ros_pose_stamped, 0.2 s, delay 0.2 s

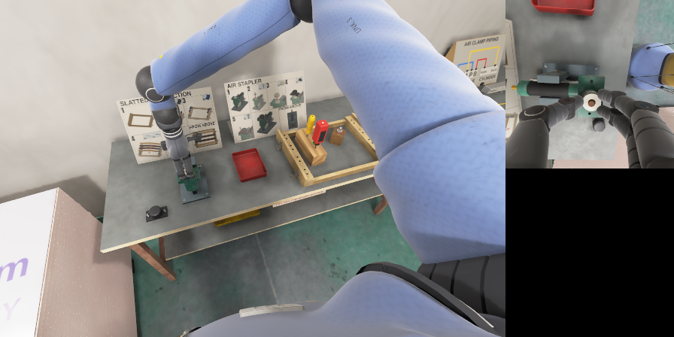R 720 63 177, -3 0 -100, -100 -1 3, 22, tips 0 -22 175, 15 22 177, -15 23 177. Base. Head -17 51. Camera 132 -25 852, 60 -18 -78, -29 -96 0
pose: {position: {x: 0.7204, y: 0.0630, z: 0.1769}, orientation: {x: 0.710, y: -0.704, z: -0.009, w: 0.009}}
gripper: {position: 0.0221}
thumb: {thumb_x: 0.0000, thumb_y: -0.0219, thumb_z: 0.1755}
index: {index_x: 0.0152, index_y: 0.0222, index_z: 0.1772}
middle: {middle_x: -0.0152, middle_y: 0.0232, middle_z: 0.1770}
base: {forward: 0.0000, left: 0.0000, turn_left: 0.000}
head: {pan: -0.291, tilt: 0.888}

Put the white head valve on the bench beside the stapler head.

pose: {position: {x: 0.7216, y: 0.0675, z: 0.2011}, orientation: {x: 0.710, y: -0.704, z: -0.009, w: 0.009}}
gripper: {position: 0.0073}
thumb: {thumb_x: 0.0000, thumb_y: -0.0099, thumb_z: 0.1716}
index: {index_x: 0.0152, index_y: 0.0131, index_z: 0.1744}
middle: {middle_x: -0.0152, middle_y: 0.0142, middle_z: 0.1750}
base: {forward: 0.0002, left: 0.0001, turn_left: 0.000}
